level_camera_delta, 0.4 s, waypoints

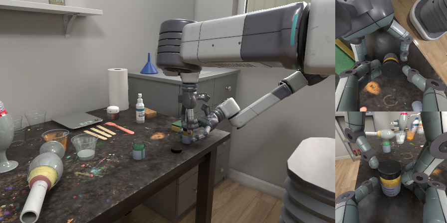R 88 377 895, -79 37 -49, -53 0 85, 56, tips 0 -38 145, 12 35 146, -12 36 146. L 85 338 893, 0 100 0, 10 0 -100, 48, tips 0 33 145, 12 -32 146, -12 -32 146. Camera 404, 0 29 96, 100 -2 0

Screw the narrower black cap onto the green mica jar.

R536486517500500500501t500500500i500500500m500500500 L499454498500484500501t500501500i500499500
